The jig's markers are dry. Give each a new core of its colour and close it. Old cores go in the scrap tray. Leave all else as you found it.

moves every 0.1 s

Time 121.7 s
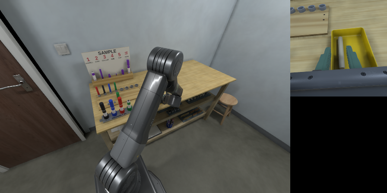C541 R524645420462550578590500544033e515535335

R462494513490500495500
R455493516488500494500
R453493516487500494500
R453492516487500493500
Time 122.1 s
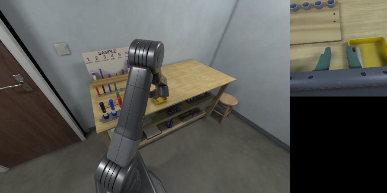C541 R506643426466565568590501544033e498529336

R453492516487500493500
R452491516487500493500
R453492515487501493500
R453491515487501493500
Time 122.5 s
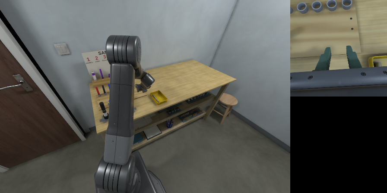C541 R486640434474580554590500544033e480527338

R453492515486501494500
R454492515486501494500
R454492515487500493500
R454490514487500493500
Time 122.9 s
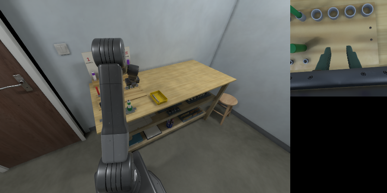C541 R465636441482592536590500544033e467530343

R454490514487500494500
R453491514487500494500
R453491515487500493500
R454490515487500494500
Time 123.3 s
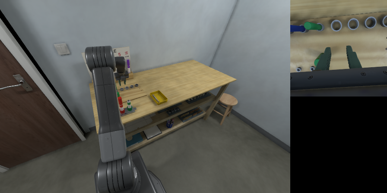C541 R445633447492598517590500544033e454540351

R456490514488500494500
R462492511490500495500
R472494508493500497500
R484496504495500498500
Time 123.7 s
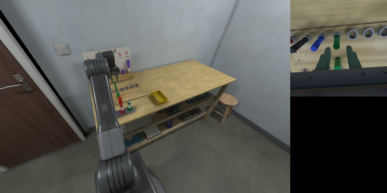C541 R429629453500600502590500544033e444556361

R494497501
hold
hold
hold
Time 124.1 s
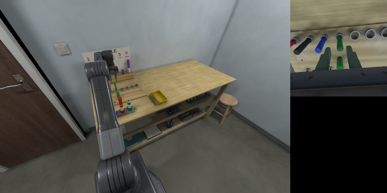C541 R428629453500600500590500544033e442559362

hold
hold
R501499499
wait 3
R502506498
